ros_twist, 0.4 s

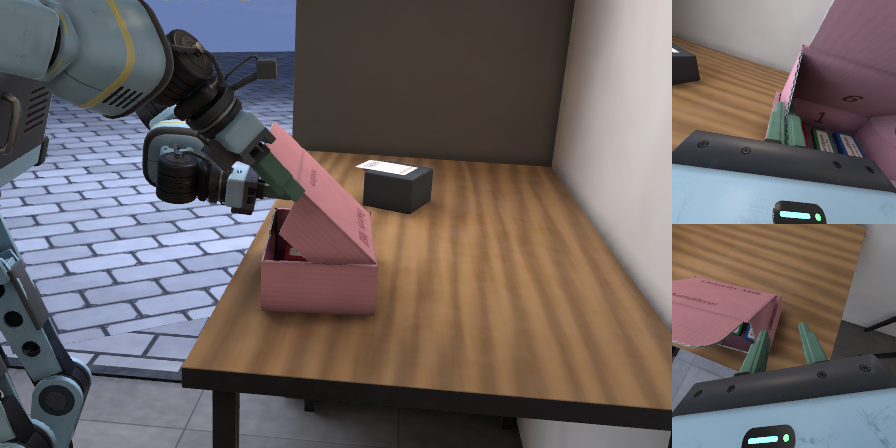R 501 -251 202, 66 20 -73, 41 -90 12, 41. L 512 37 109, 100 2 -9, 2 -100 3, 2. Base. Camera 548 -1223 480, 2 95 -32, 100 0 5

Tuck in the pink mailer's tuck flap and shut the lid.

right_twist: {linear: {x: 0.017, y: 0.086, z: 0.134}, angular: {x: -0.40, y: 0.56, z: 0.89}}
right_gripper: {position: 0.057}
left_twist: {linear: {x: 0.000, y: 0.000, z: 0.000}, angular: {x: 0.00, y: 0.00, z: 0.00}}
left_gripper: {position: 0.000}
cmd_vel: {linear: {x: 0.000, y: 0.000}, angular: {z: 0.000}}
